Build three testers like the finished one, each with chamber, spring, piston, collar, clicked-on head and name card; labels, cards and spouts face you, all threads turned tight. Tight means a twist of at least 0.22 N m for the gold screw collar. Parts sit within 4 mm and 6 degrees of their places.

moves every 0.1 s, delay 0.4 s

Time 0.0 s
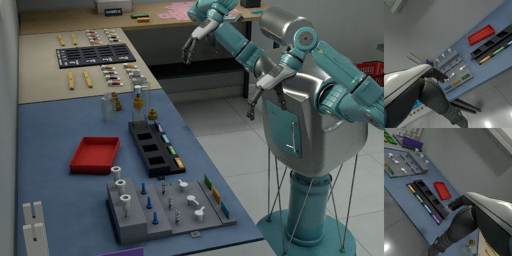C526 R506641686500600500412500453096t515488623i521606624m504606625e507619763 L551650590500600500588500547096t515512623i521394624m504394625e627642574

hold
B503503498
B510509493
B521518487
B530526481
B538533476
B543537473
B545539471
B545538471
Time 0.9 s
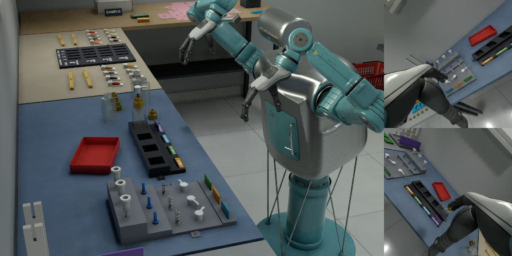C526 R503641682500600500410500456096t515488623i521606624m504606625e506619760 L545649585500600500590500544096t515512623i521394624m504394625e622642568

B542536473
B537532476
B530526480
B521518486
B511509493
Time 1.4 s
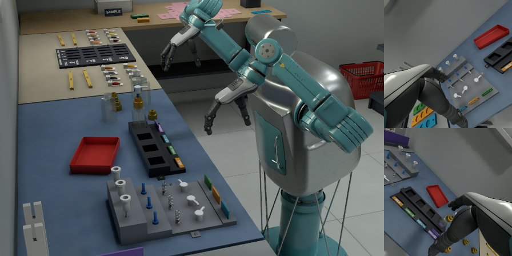C526 R487641665500600500406500466096t515488623i521606624m504606625e500619743 L519650564500600500594500534096t515512623i521394624m504394625e595642540

hold
hold
hold
hold
hold
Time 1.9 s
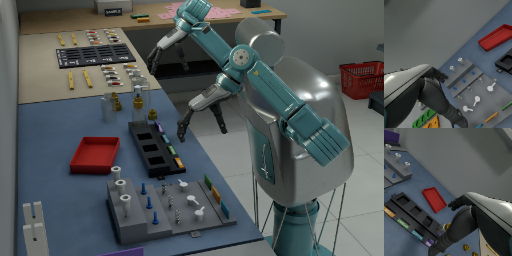C526 R478641657500600500404500471096t515488623i521606624m504606625e494619733 L504650554500600500596500529096t515512623i521394624m504394625e576642524

hold
hold
R501496500e496501498 L501495500e496500500
R502488500e494499495 L502488501e493498500
R502481501500500501500e495494494 L502482501e492493501
R502476501e497489494 L502476501500500501500e491488502
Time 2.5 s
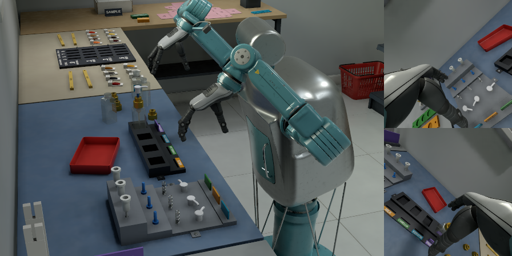C526 R479641658500600500404500471096t515488623i521606624m504606625e495619733 L505650555500600500596500529096t515512623i521394624m504394625e576642525

R502473500e500485494 L501473500e492484503
R501476500e501484496 L500476500e495483504
R500478500e502484497 L500478500e496482504
R499479500e503484498 L500479500e498482504
R499479500e503484498 L500480500e497484504
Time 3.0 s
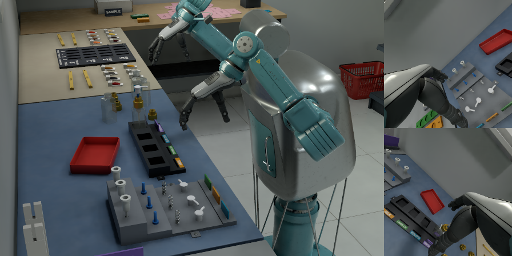C526 R480632658499600500404499471096t515488623i521606624m504606625e493616731 L506640555499600500596501529096t515512623i521394624m504394625e573639525

R499481500e503484499 L499481500e497484504
R500480499e503483499 L499480500e498483504
R499479499e504482499 L499479500e497482504
R499479500e503483498 L499479499e495484505
R498481500e502485499 L499482499500500499500e495486505
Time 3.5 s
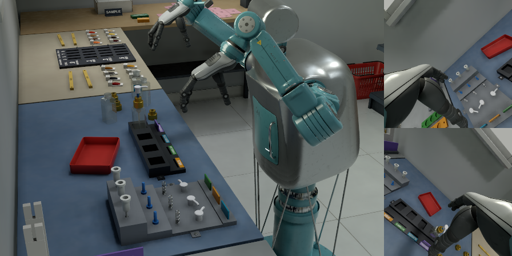C526 R480620658499600500404499471096t515488623i521606624m504606625e494607729 L506628555499600500596501529096t515512623i521394624m504394625e571630527

R498486499e502486500 L498486500e497488504
R498493499500500499500e500493499 L498493500e495495503
R499499500 Le494503502
hold
hold
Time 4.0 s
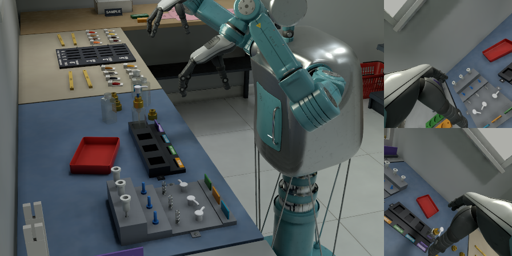C526 R479609658499600500404499471096t515488623i521606624m504606625e496598728 L505618555500600500596500529096t515512623i521394624m504394625e569621529

hold
hold
hold
Ri501500500
Ri502500500m501500500 L500500500
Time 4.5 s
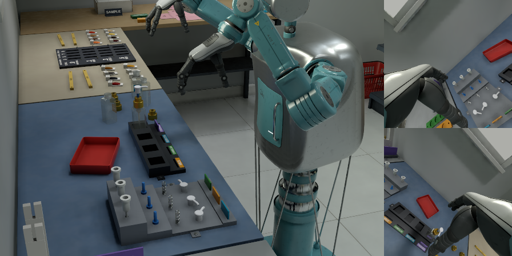C526 R479609658500600500404500471096t515488623i521606624m504606625e496597728 L505617555500600500596500529096t515512623i521394624m504394625e567621530

Rm502500500
Rm502500500
Ri501500500
hold
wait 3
Li501500500
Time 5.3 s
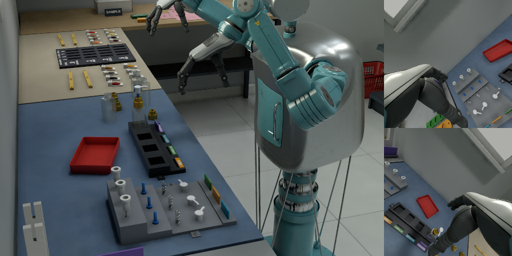C526 R479609658500600500404500471096t515488623i524605624m506606625e496596728 L505617555500600500596500529096t515512623i522395624m504394625e567621530

Li502500500m501500500
Li502500500m502500500
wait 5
R500500499
R501502498498500499500
R503504496496500496500
R506507493493500492500
R509509490491500489500e498506505
R512511488488500485500e498508509
R517511485485501481500e497510509
R521510484482502477500e496513510
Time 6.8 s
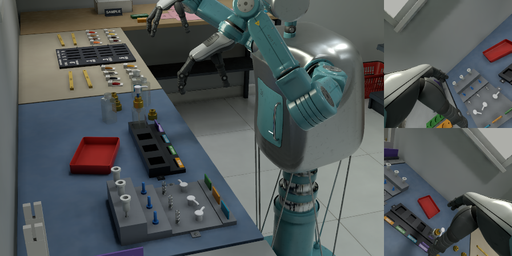C526 R479609657502600497404502471096t515488623i524605624m506606625e495597728 L505617555500600500596500529096t515512623i523394624m506394625e567621530

R524507483481503473500e497514513
R526502483480506467500e497517515
R528495484479508462500e497519515
R528487486479510457500e497522516
R524479489479512451500e499522518
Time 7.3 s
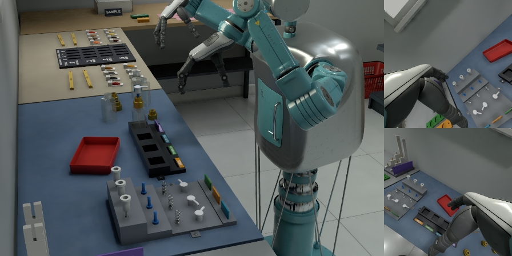C526 R488615649531591474408523469096t515488623i524605624m506606625e494602732 L505617555500600500596500529096t515512623i523394624m506394625e567620530

R517471492481514445500e500522519
R507464496483515440500e502523520
R494460501485516435500e503525520
R479459506487516431500e505525521 L500499500
R463464512489515427500e508523523
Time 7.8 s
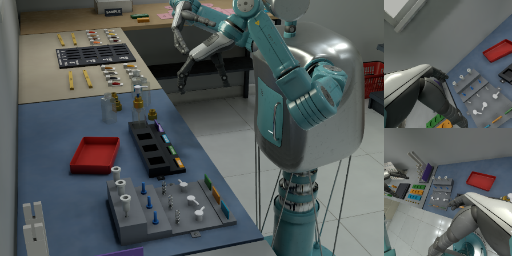C526 R504608639572534439437569464096t515488623i524605624m506606625e492612740 L505617555500600500596500529096t515512623i523394624m506394625e568620530

R448474517490514424500e510522523
R436488521491513421500
R428504526491512419500
R419519533489514419500
R405529546486520424500
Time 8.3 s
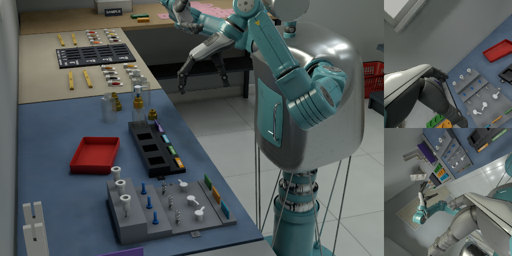C526 R496584640531442424527581449096t515488623i524605624m506606625e495624751 L505617555500600500596500529096t515512623i523394624m506394625e567620530

R393539566484528431500
R394550584483533437500e516507518
R410563594483534441500e516508516
R434572596484532443500e516507515
R460570594486530448500
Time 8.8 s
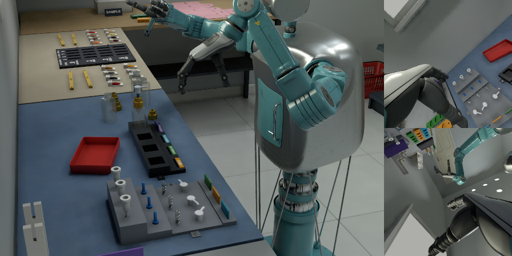C526 R451589657426464444565483426096t515488623i524605624m506606625e502634762 L505617555500600500596500529096t515512623i523394624m506394625e567621530

R481559588489528455500
R497541582493526463500
R510527576495523469500
R519520568496520472500
R524517558495517475500
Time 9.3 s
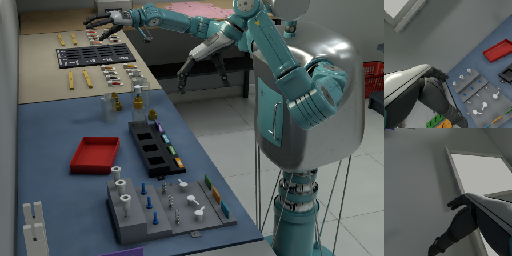C526 R410625706415553493467438429096t515488623i524605624m506606625e510637771 L505617555500600500596500529096t515512623i523394624m506394625e568620530

R527514549494514477500
R529512541494511479500
R529509533495509481500
R527506526495507484500
R524505520495506487500
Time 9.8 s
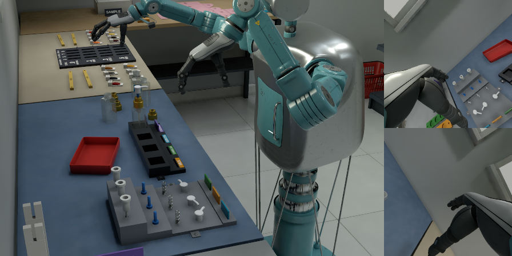C526 R417643745459591510415466460096t515488623i524605624m506606625e518633777 L505617555500600500596500529096t515512623i523394624m506394625e568620530

R520504515496504489500
R515503511496503492500
R510501507498502495500
R506501503499501497500
R502500501
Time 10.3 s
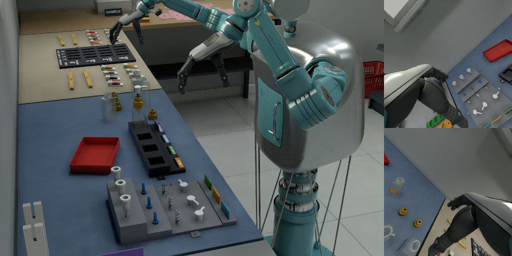C526 R433648762491600504403492476096t515488623i524605624m506606625e524632781 L505617555500600500596500529096t515512623i523394624m506394625e568620530

hold
hold
R499499500t500501500i500496501m500498500 L497500499t500499500i500505501m500502500
R499498500t500507501i500490501m500493500 L493501499t500493501i500510501m500507500e499496501
R500502500t500512501i500486501m500488500 L487506498t500488501i501514501m500512500e502495500
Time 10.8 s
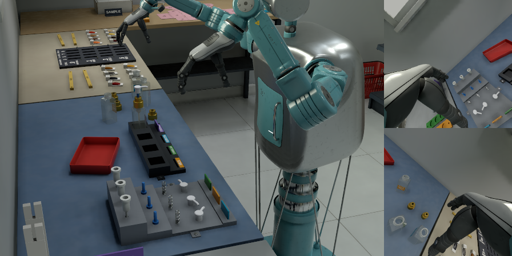C526 R438648765500600500402500480096t515488623i524605624m506606625e525631782 L505617555500600500596500529096t515512623i523394624m506394625e568620530

R500507500t500515501i500488500m500488500 L483512496t500485501i501512500m500512500e503498499
R500512500t500513500i500489500m500488500 L479518494t500487500i500511500m500512500e502500499
R500516500t500511500i500496500m500488500 L475522494t500488500i500511500m500512500
R500520500500499500500t500506500i500496500m500495500 L474524494t500487500i500511500m500512500
R500523500t500504500i500496500m500495500 L474526495t500488500i500511500m500512500
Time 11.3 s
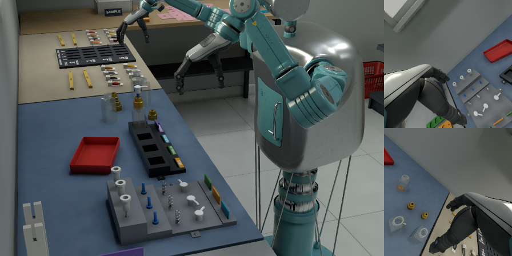C526 R438648765500600500402500479087t515495624i524595626m506599625e525631781 L502618554500600500596500529087t515505624i524405626m506401625e568619530

R500523500t500508500 L475526495t500490500i500505500m500511500
R500523500500499500500t500501500i500499500m500498500 L475525495t500498500i500505500m500505500
R500523500t500507499i500496499m500496499 L476525494t500498500m500504500
R500522500t500497500i500500499m500499500 L476525494
R500520500t500497500i500501500 L476526495t501489498i499506499m500506499
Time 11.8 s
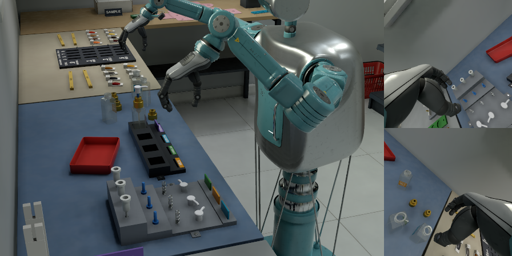C526 R438656765500600500402500479060t515510624i524585626m506585625e528632783 L490628552500600500596500529051t515486625i524422626m506419625e565622531

R500518500500499500500 L476526495t500499500i500501500m500501500
R500515500 L476526495t500501500i500499500
R500512500 L476526495
R500508500 L477527495
R500505500 L477527495
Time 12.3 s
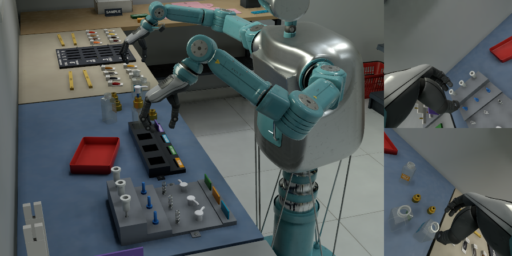C526 R438669765500600500402500478053t515513624i524582625m506582625e531633784 L476643548500600500596500529033t516478624i524430625m506429625e560628533

L477527495
L477526495
L478527495
L479527495
L482526496
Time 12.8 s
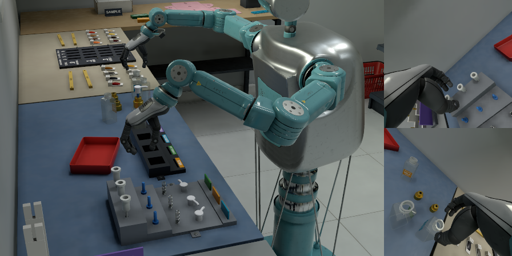C526 R438675765500600500403500477055t515512624i524582625m506582625e531633784 L463657546500600500596500529035t515478624i524429625m506429625e553634536

L486521497
L491516498
L495510499
hold
L500501500
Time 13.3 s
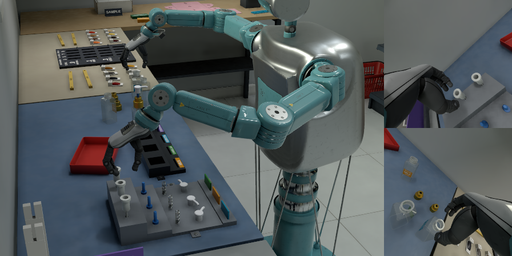C526 R438675765500600500403500477055t515512624i524582625m506582625e531633784 L452671543500600500596500529035t515479624i524429625m506429625e546639542

hold
hold
R500505500 L500504500
R501511500 L500508500
R501517500 L500509499
R500520500 L500508499
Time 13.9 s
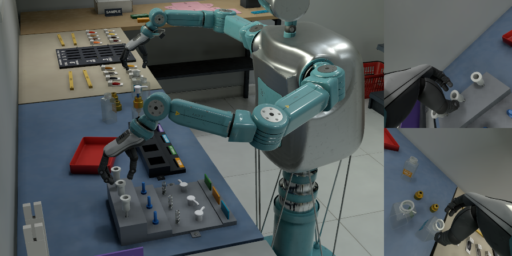C526 R438675765500600500403500477055t515512624i524582625m506582625e531633784 L449676543500600500596500529035t515479624i524429625m506429625e544641544

R500521500 L500505500
R500521500
R500518500
R500514500
R500507500
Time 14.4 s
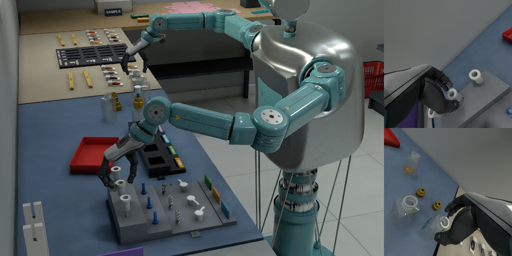C526 R438681765500600500403500477055t515512624i524582625m506582625e532633785 L449679542500600500596500529035t515479624i524429625m506429625e545643544

R500502500
hold
hold
Rt500505500i500495500m500495500
R501500500
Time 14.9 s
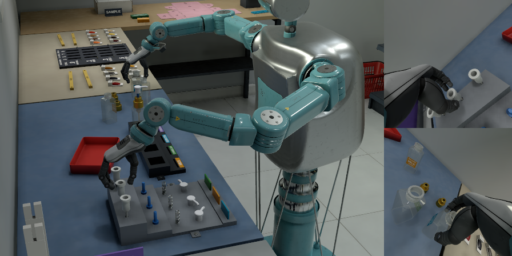C526 R438690765500600500403500477055t515512624i524582625m506582625e532634785 L449680543500600500596500529035t515479624i524429625m506429625e545643544

Rt500505500i500495500m500495500
Rt500504500i500495500m500495500
Rt500504500i500495500m500495500
Rt500499500i500495500m501500500
Rt500505499i500498499m500498499
Rt501516497i499495499m500493498
Rt502526494i499490498m499489496
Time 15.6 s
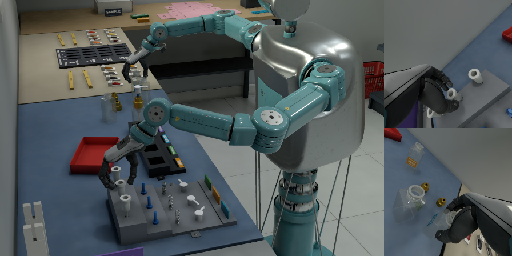C526 R438690765500600500403500477044t515517624i524576625m506576625e532634785 L449680543500600500596500529035t515479624i524429625m506429625e545643544

Rt502526494i499488498m500488496
R500495499t502526494i499486497m500486496
R500487499500499500500
R500474500500496500500
R500460500500493500500
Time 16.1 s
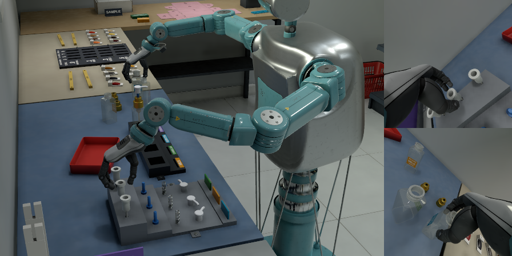C526 R438690765500600500403500477041t515519624i524575625m506574625e532634785 L449680543500600500596500529035t515479624i524429625m506429625e545643544

R501449498499490500500
R503446494499487500500
R507452485500486500500
R514461472500485500500
R519472460500484500500
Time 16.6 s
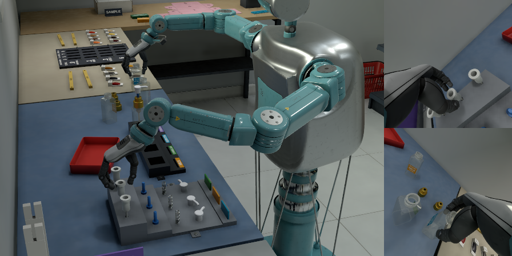C526 R438679765500600501404500472040t515518624i524574625m507574625e532633785 L449680543500600500596500529035t515479624i524429625m506429625e545643544

R522481455500483500500
R523488452500482500500
R523494450500481499500
R522497449500481499500
R521500448499481499500e487500495
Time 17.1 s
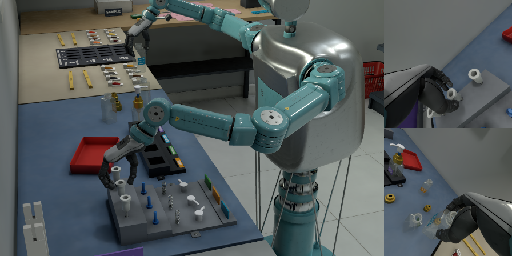C526 R444656754500600500415500448040t515518624i524574625m507574625e529632783 L449680543500600500596500529035t515479624i524429625m506429625e545643544

R520502449499480500500
R519504449499479500500
R518507448500480499500
R516508447500480500500
R514508447499480500500
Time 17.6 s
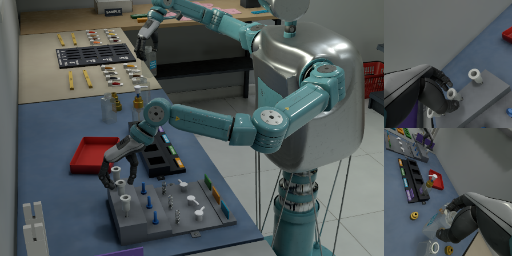C526 R456653727500600501437500422040t515518624i524574625m507574625e525632781 L449680543500600500596500529035t515479624i524429625m506429625e545643544

R513509447499481500500
R511511447500481500500e469506470
R508513447500481500500e469506466
R503514448499482500500e470508462
R498516448499484500500e471510458
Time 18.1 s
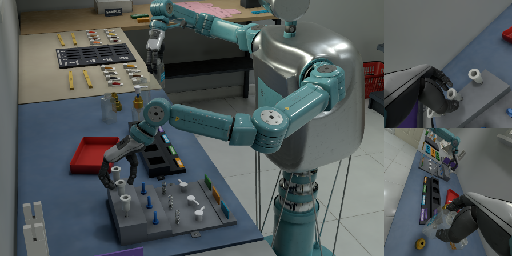C526 R465656699500600500470500404040t515518624i524574625m507574625e512635773 L449680543500600500596500529035t515479624i524429625m506429625e545643544

R491518449500485500500e473509453
R483519452500486500500
R476521461500487500500
R471524473500488500500
R475524484499491500500
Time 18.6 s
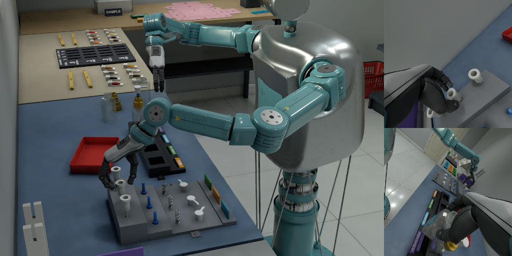C526 R468663671500600500504500400040t515518624i524574625m507574625e496640754 L449680543500600500596500529035t515479624i524429625m506429625e545643544

R487522494499494501500
R497516499
R500508501
hold
hold
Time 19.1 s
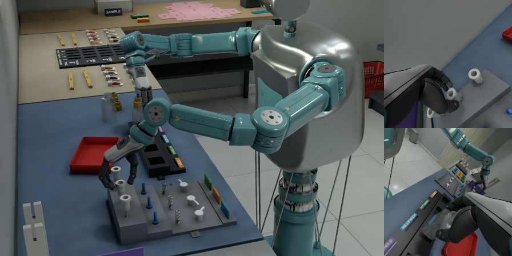C526 R456675653501600500526500404040t515518624i524574625m507574625e487644730 L449680543500600500596500529035t515479624i524429625m506429625e545643544

hold
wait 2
R500501499500499500500
R500503499
R500507500
R500511500
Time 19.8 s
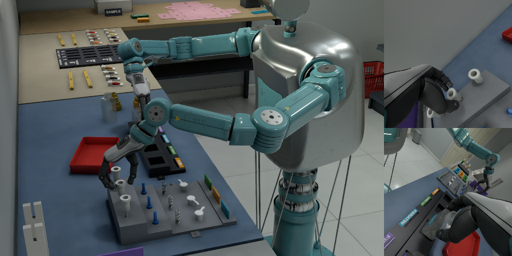C526 R455679653500600500528500404040t515518624i524574625m507574625e487646730 L449680543500600500596500529035t515479624i524429625m506429625e545643544

R500515500
R500516500
R500515500
R500509500
hold
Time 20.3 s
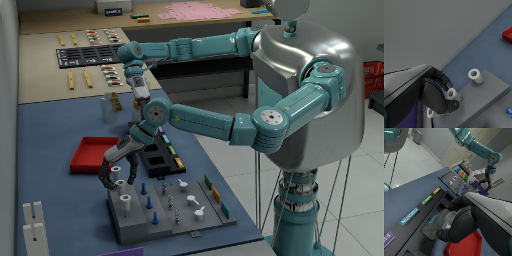C526 R455683653500600500529500404040t515518624i524574625m507574625e487648730 L449680543500600500596500529035t515479624i524429625m506429625e545643544

hold
R500501500t501514498i499494499m499494499 Lt500495500i500505500m500505500
Rt500501500i500499500m500499500
Rt500499500i500501500m500501500 Li500505500m501505500
Rt500499500i500502500m500502500 Lt500496500i500505500m501505500
Rt500499500i500502500m500502500 Li500505500m500505500
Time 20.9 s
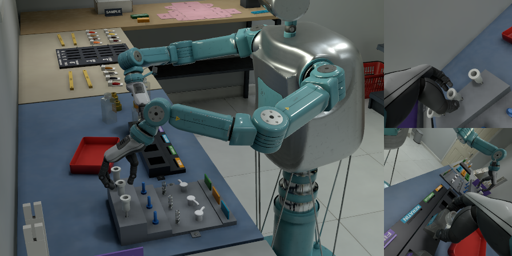C526 R455688653500600500529500404040t515518624i524574625m507574625e488650730 L449680543500600500596500529034t515478624i524429625m506429625e545643544

R500500500t500498500i500502500m500502500 Lt500496500i500506500m500505500
R500493500t500493500i500506500m500507500 Lt500498499i500501499m500501499
R500486500t500495500i500506500m500506500 Lt500493498i499503498m500502498
R500479500e497487500 Lt501487497i499504498m499504498
R500476500 L500499500t501487497i499506499m499505498
